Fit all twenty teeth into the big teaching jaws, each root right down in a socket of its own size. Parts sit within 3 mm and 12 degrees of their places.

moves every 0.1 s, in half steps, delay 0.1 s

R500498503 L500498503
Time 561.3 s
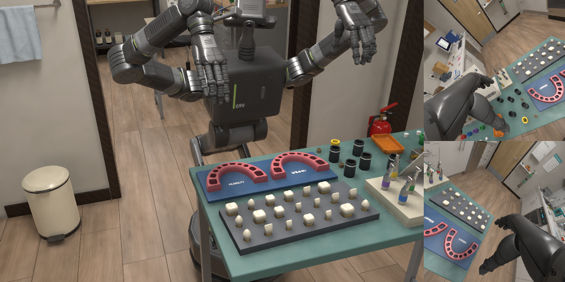C529 R500586474500600500529500404096t515488623i521606624m504606625r487607622l472604602e433581524 L591576506500600500471500596096t515512623i521394624m504394625r487393622l472396602e632565580

Lm500502500
Li498500500m500519499r500511501l500502501
Li496500500m500544485r500542494l502524507
Li495500500m501555462r502563467l506554496
Lm502541456r503551448l507561468
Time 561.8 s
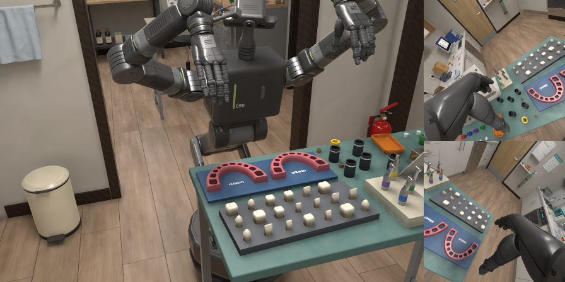C529 R500586474500600500529500404096t515488623i521606624m504606625r487607622l472604602e433581524 L591576506500600500471500596086t515512623i518395624m504428617r487422620l473411608e632565579

Li498500500m502518469l504538454
Lm501504487l502511463
Lm500501494l500500484
Li500501500m500500495r500499495l501499494
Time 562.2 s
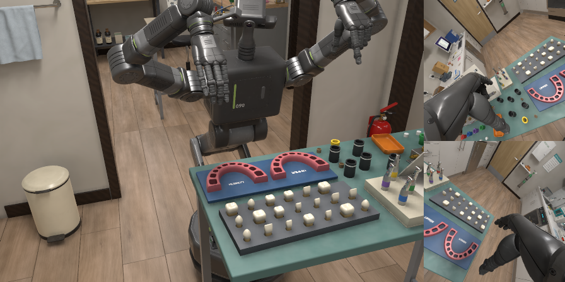C529 R500586474500600500529500404096t515488623i521606624m504606625r487607622l472604602e433581524 L591576506500600500471500596072t515512623i516395624m506456578r490460571l479461563e632565579

R498498514 Lt500494501i500506501l500500498
R492496535 Lt500489501i500511501
R482496561 Lt500488501i500515501r500500499
R474496583 Lt500487500i500514500
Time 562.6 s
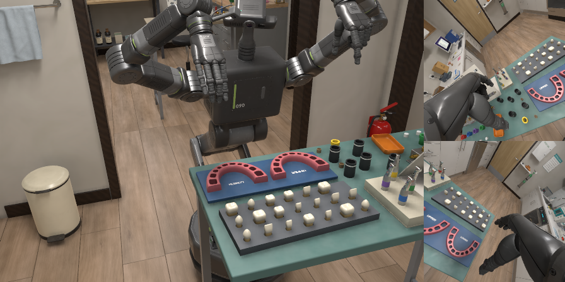C529 R499586478500600500529500404096t515488623i521606624m504606625r487607622l472604602e432582525 L591576506500600500471500596059t515504624i516404625m506456574r490459566l479461560e632565579

R470498596 Lt500487500i500513500
R469498599 Lt500487500i500513500
R475498587e468504531 Lt500488500i500506500
R482496566e477500526 Lt500496500i500505500
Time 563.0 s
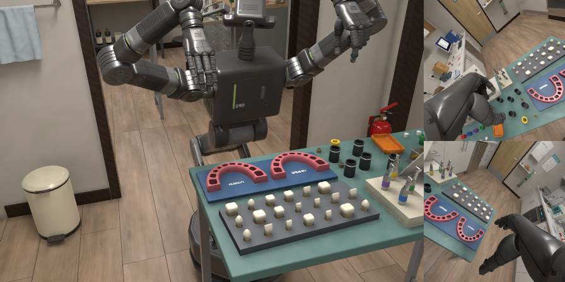C529 R493586497500600499529499404096t515488623i521606624m504606625r487607622l472604602e423584531 L591576506500600500471500596035t515489624i516421625m506456574r490460566l478461560e632565579

R489498540 Lt500497500
R497498518 Lt500498500
Li500503500
L503498503t501488498i501513498m500500498r500500498l500499498
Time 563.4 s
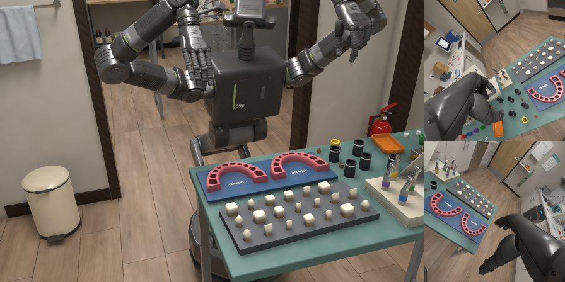C529 R491586504500600500529500404096t515488623i521606624m504606625r487607622l472604602e420584534 L591576506500600500471500596029t515484624i516424625m506456574r490460566l478461560e632565579

Lt500497500i500503500m500501500r500500499l501500500
Lt499501500i499496500m500500501r500501500
Lt499505501r500500501l500500501
R501494504 L502496506
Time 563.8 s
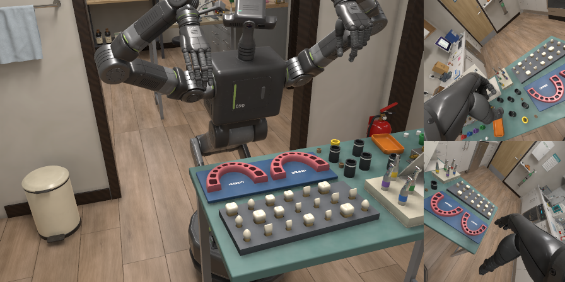C529 R491586504500600500529500404096t515488623i521606624m504606625r487607622l472604602e420584534 L591576506500600500471500596024t515480624i515427625m506457574r490460566l479461559e632565579

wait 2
R501498504
L500498503
hold
B500495499
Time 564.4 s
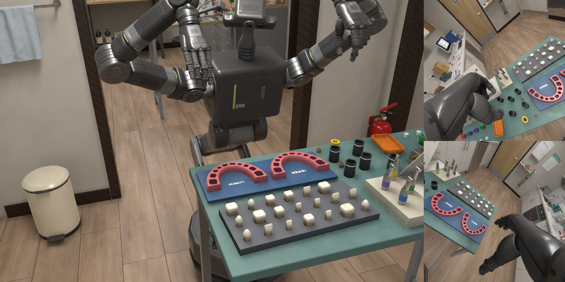C529 R491586505500600500529500404096t515488623i521606624m504606625r487607622l472604602e420584534 L591575506500600500471500596027t515482624i515424625m506456574r490460566l478461560e632565580

B500486496
B501474492
B501463489
B501454487
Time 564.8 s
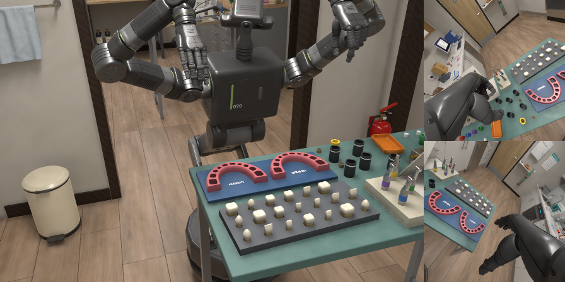C529 R486586504499600500528500404096t515488623i521606624m504606625r487607622l472604602e414584534 L586576505499600500472500596027t515482624i515424625m506456574r490460566l478461560e627565577

B501447485
B501443483
B501439482
B501438482
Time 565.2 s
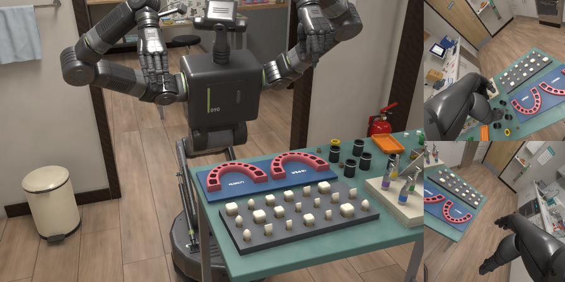C529 R459586498500600500524500403096t515488623i521606624m504606625r487607622l472604602e390584532 L559575495500600500476500597027t515482624i515424625m506456574r490460566l478461560e604565566

B501438483
B501442484
B501447485
B501454486
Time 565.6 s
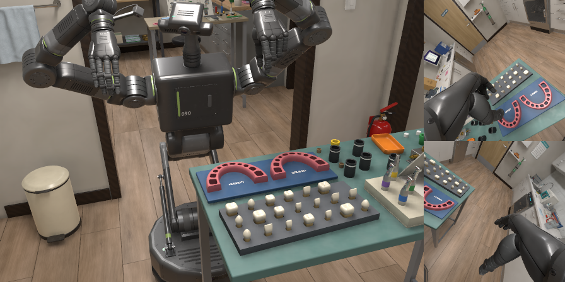C529 R428586494500600500519500402096t515488623i521606624m504606625r487607622l472604602e361584532 L527575485500600500481500598027t515482624i515424625m506456574r490460566l478461560e577565554

B500463489
B500473492
B500484495
hold
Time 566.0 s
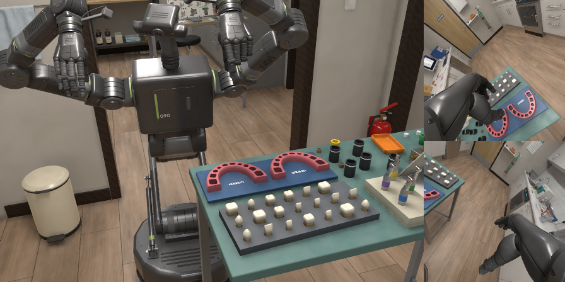C529 R408586493500600500515500401096t515488623i521606624m504606625r487607622l472604602e343583532 L508575481500600500485500599027t515482624i515424625m506456574r490460566l478461560e560566548

hold
hold
hold
hold
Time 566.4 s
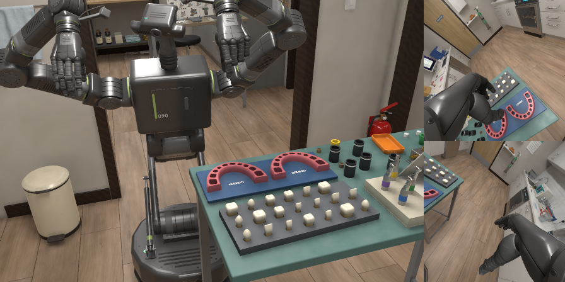C529 R408586493500600500515500401096t515488623i521606624m504606625r487607622l472604602e342583532 L507576480500600500485500599027t515482624i515424625m506456574r490460566l478461560e558566547

hold
hold
hold
L519498492
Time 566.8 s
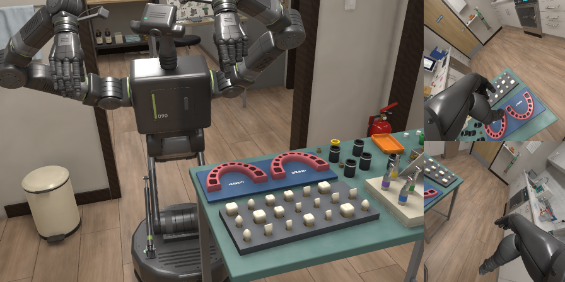C529 R407586493500600500515500401096t515488623i521606624m504606625r487607622l472604602e341584532 L506575480500600500485500599027t515482624i515424625m506456574r490460566l478461560e558565547

L535498480500498500500
L555500463500496500500
L568498453500496500500
L577498448500496500500
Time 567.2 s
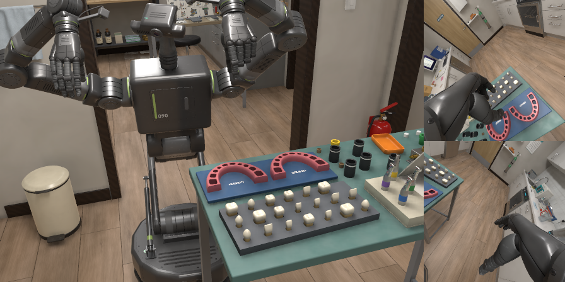C529 R407586493500600500515500401096t515488623i521606624m504606625r487607622l472604602e341584532 L512575476500600500484500599027t515482624i515424625m506456574r490460566l478461560e559567546

L577502448500496500500
L577524448497494500500e515520490
L574548448e525530493
L574574448498496501500e534542491
